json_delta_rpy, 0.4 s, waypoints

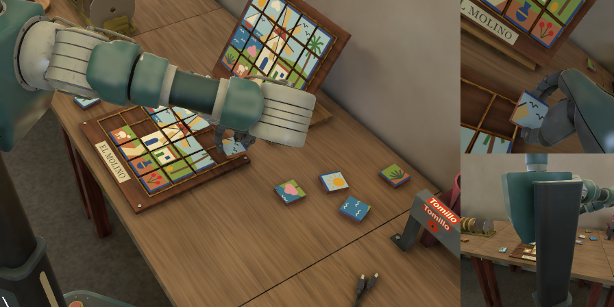R 372 -333 890, -3 4 -100, 70 -72 -5, 53, tips 15 11 125, 24 79 126, 6 79 126, -10 42 57, -22 41 52. Base. Camera -566 -641 1848, 67 23 -71, 33 -95 1

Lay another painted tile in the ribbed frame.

{"arm": {"position": {"x": 46.7, "y": 77.7, "z": -14.6}, "rotation": {"roll": 3.6, "pitch": 3.0, "yaw": 6.0}, "grip": 0.39, "thumb": {"thumb_x": 0.8, "thumb_y": 13.4, "thumb_z": -1.0}, "index": {"index_x": -0.2, "index_y": -7.1, "index_z": -0.6}, "middle": {"middle_x": -0.3, "middle_y": -6.1, "middle_z": -1.1}, "ring": {"ring_x": -0.1, "ring_y": 0.1, "ring_z": -0.2}, "little": {"little_x": 0.6, "little_y": -0.5, "little_z": 0.5}}, "base": {"forward": 0.0, "left": -0.1, "turn_left": 0.0}}
